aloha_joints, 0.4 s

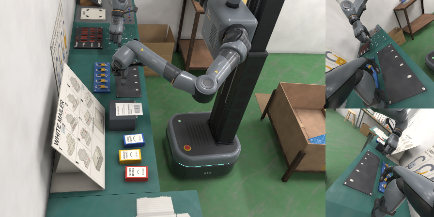R joints 78 69 -85 86 -51 51 122, 571 -123 101, 0 -1 -100, 24 97 -1, 29, tips 17 15 108, 27 77 109, 6 44 75, -13 40 67. L joints 50 59 -41 100 99 -72 -41, 580 153 81, 1 2 -100, -12 99 2, 29, tips 17 -15 108, 27 -78 109, 6 -44 75, -13 -40 67. Torso joints 547. Camera 688 1323 1040, -20 -69 -69, -98 17 11
[0.877, 1.027, -0.721, 1.737, 1.726, -1.259, -0.721, 0.31, 0.017, -0.015, 0.108, 0.027, -0.078, 0.109, 0.006, -0.044, 0.075, -0.013, -0.040, 0.067, 1.362, 1.197, -1.492, 1.509, -0.890, 0.897, 2.127, 0.30, 0.017, 0.015, 0.108, 0.027, 0.077, 0.109, 0.006, 0.044, 0.075, -0.013, 0.040, 0.067, 0.547]

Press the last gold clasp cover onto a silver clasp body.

[0.802, 1.137, -0.654, 1.847, 1.791, -1.270, -0.731, 0.31, 0.017, -0.015, 0.108, 0.027, -0.079, 0.109, 0.006, -0.044, 0.075, -0.013, -0.040, 0.067, 1.363, 1.197, -1.492, 1.509, -0.891, 0.897, 2.127, 0.30, 0.017, 0.016, 0.108, 0.026, 0.077, 0.109, 0.006, 0.043, 0.075, -0.013, 0.040, 0.066, 0.547]
